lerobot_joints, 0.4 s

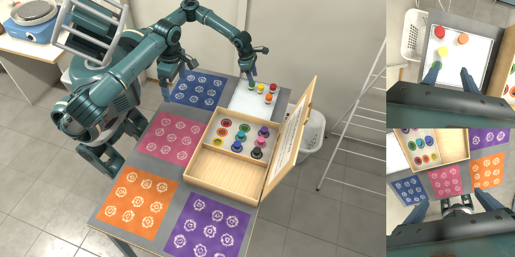R joints 140 16 -97 86 -42 101 -109, 352 -24 404, 0 0 -100, 0 -100 0, 110. L joints 111 68 -116 92 -91 65 -155, 532 415 118, 34 0 -94, 0 -100 0, 50. Torso joints 354. Base. Camera 710 -641 1091, -27 55 -79, 92 38 -5
{"right_j1.pos": 140.3, "right_j2.pos": 16.2, "right_j3.pos": -97.0, "right_j4.pos": 85.8, "right_j5.pos": -42.2, "right_j6.pos": 100.7, "right_j7.pos": -108.6, "right_grip.pos": 100, "left_j1.pos": 110.7, "left_j2.pos": 67.8, "left_j3.pos": -116.2, "left_j4.pos": 92.2, "left_j5.pos": -90.6, "left_j6.pos": 64.8, "left_j7.pos": -155.3, "left_grip.pos": 45, "t1.pos": 354.4, "forward.pos": 0.0, "left.pos": 0.0, "turn_left.pos": 0.0}

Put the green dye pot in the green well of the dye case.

{"right_j1.pos": 140.4, "right_j2.pos": 16.2, "right_j3.pos": -97.0, "right_j4.pos": 85.8, "right_j5.pos": -42.2, "right_j6.pos": 100.8, "right_j7.pos": -108.6, "right_grip.pos": 100, "left_j1.pos": 107.7, "left_j2.pos": 70.4, "left_j3.pos": -116.5, "left_j4.pos": 88.6, "left_j5.pos": -90.1, "left_j6.pos": 61.8, "left_j7.pos": -161.4, "left_grip.pos": 45, "t1.pos": 354.2, "forward.pos": -0.1, "left.pos": 0.0, "turn_left.pos": 0.0}
